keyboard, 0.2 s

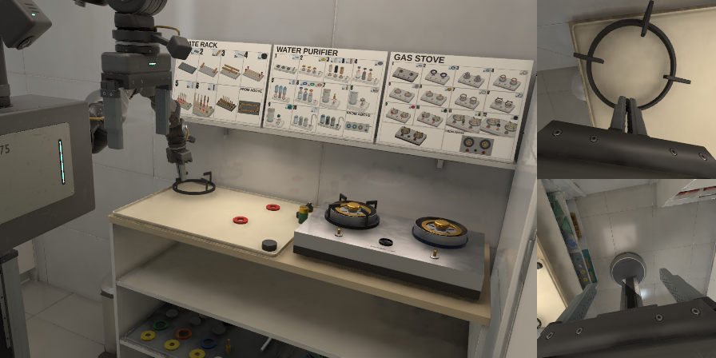R -191 152 684, 0 100 0, -34 0 -94, 110. L -318 553 1719, 12 99 12, 70 0 -71, 6. Base. Camera 631, 2 30 95, 100 -5 0

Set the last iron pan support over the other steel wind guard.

L> d28 r14 s25 e2 x6
